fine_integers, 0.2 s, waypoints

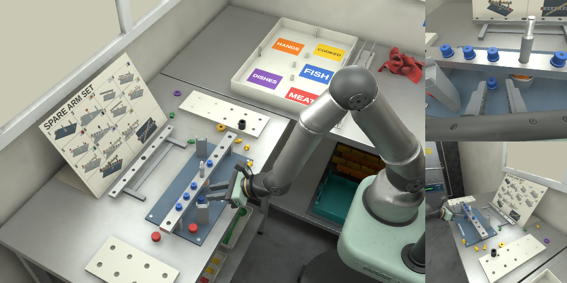R 536 229 53, 83 20 -52, 24 -97 0, 28. Camera 180 891 1089, 32 -60 -73, -88 -48 0
53567,22937,5279,-26195,-3110,-14741,2812

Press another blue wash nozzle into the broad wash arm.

53254,23729,4718,-25864,-3364,-14943,2812
